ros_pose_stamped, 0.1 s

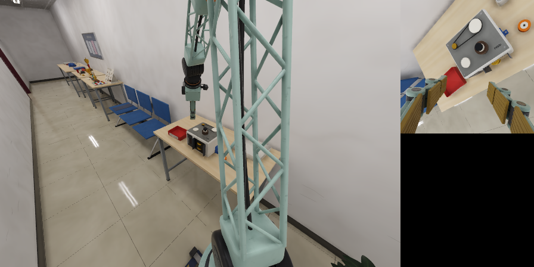R 676 -441 404, 36 -30 -89, -65 60 -46, 90. Camera 41 146 806, 57 -60 -56, -72 -69 0
pose: {position: {x: 0.6759, y: -0.4412, z: 0.4037}, orientation: {x: -0.391, y: 0.889, z: -0.214, w: 0.107}}
gripper: {position: 0.0904}

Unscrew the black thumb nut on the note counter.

pose: {position: {x: 0.6734, y: -0.4588, z: 0.3877}, orientation: {x: -0.260, y: 0.945, z: -0.172, w: 0.102}}
